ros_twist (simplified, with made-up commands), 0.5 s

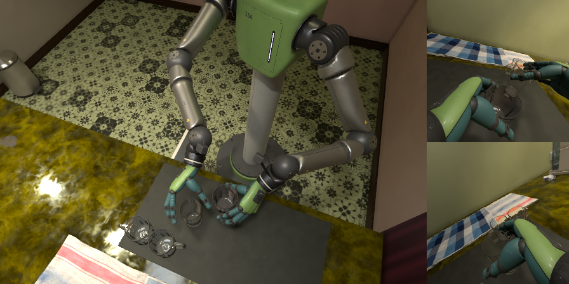R 694 270 118, 30 79 -54, 94 -35 0, 94, tips 15 -8 124, 21 101 125, 4 102 125, -12 102 122, -28 102 104. L 588 305 64, 44 -65 -62, -83 -56 1, 96, tips 15 12 123, 21 -101 125, 4 -102 125, -12 -102 122, -28 -102 104. Camera 780 501 877, -34 -41 -85, -73 69 -4

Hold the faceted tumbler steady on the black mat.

right_twist: {linear: {x: 0.000, y: 0.000, z: 0.000}, angular: {x: 0.00, y: 0.00, z: 0.00}}
right_gripper: {position: 0.075}
right_thumb: {thumb_x: 0.001, thumb_y: 0.020, thumb_z: 0.001}
right_index: {index_x: 0.000, index_y: -0.020, index_z: 0.000}
right_middle: {middle_x: 0.000, middle_y: -0.018, middle_z: 0.000}
right_ring: {ring_x: 0.000, ring_y: -0.019, ring_z: 0.000}
right_little: {little_x: 0.000, little_y: -0.008, little_z: 0.003}
left_twist: {linear: {x: 0.000, y: 0.000, z: 0.000}, angular: {x: 0.00, y: 0.00, z: 0.00}}
left_gripper: {position: 0.089}
left_thumb: {thumb_x: 0.000, thumb_y: 0.000, thumb_z: 0.000}
left_index: {index_x: 0.000, index_y: 0.020, index_z: 0.000}
left_middle: {middle_x: 0.000, middle_y: 0.018, middle_z: 0.000}
left_ring: {ring_x: 0.000, ring_y: 0.019, ring_z: 0.000}
left_little: {little_x: 0.000, little_y: 0.008, little_z: 0.003}
